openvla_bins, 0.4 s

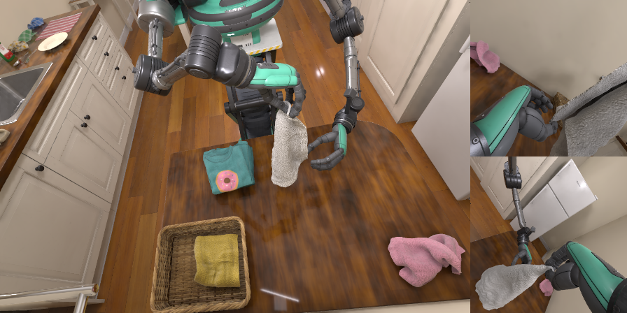R 111 -107 508, 39 62 68, 87 -50 -5, 0, tips 12 48 121, 20 54 125, 3 57 126, -13 49 122, -28 51 109. L 230 0 691, -90 43 11, -29 -76 57, 26, tips 15 -28 124, 21 -69 125, 4 -69 125, -13 -69 122, -28 -71 110. Base. Camera 1556, -20 -54 -82

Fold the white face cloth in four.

128 128 128 128 128 128 0 128 128 128 128 128 128 128 128 128 128 128 128 128 128 128 119 134 128 128 128 128 59 129 123 127 128 130 128 128 129 128 128 128 128 128 128 128 128 128 128
